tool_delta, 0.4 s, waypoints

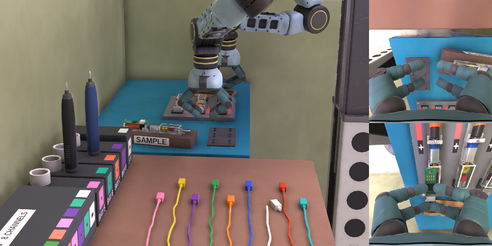R 129 472 1866, 1 99 11, -99 0 12, 7, tips 18 -11 109, 19 12 109, -19 6 107, -19 -6 108. L 51 451 1476, 0 100 0, -99 0 12, 20, tips 18 18 109, 19 -19 109, -19 -18 109, -19 18 109. Base. Camera 526, 0 30 95, 100 0 0

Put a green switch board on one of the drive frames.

R592504501501501504493t500504497i500493496m500497498r500504497 L500500500500500500499t500501500i500500500m500500500r500500500
